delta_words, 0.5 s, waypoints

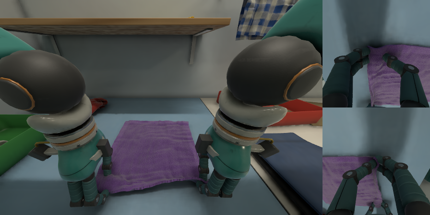R 98 258 133, -8 100 4, 1 4 -100, 0, tips 0 -8 147, 12 4 147, -12 4 148. L -134 271 136, 0 100 4, -3 -4 100, 24, tips 0 22 145, 12 -19 146, -12 -20 146. Base. Head 0 29. Camera 288, 0 48 88, 100 0 0

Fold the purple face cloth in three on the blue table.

R right 0 open 1t500511495i500493497m500489495 L down 1 away 7 tipaway 1 close 14t500493500i500507500m500507500 B500500500 E500500
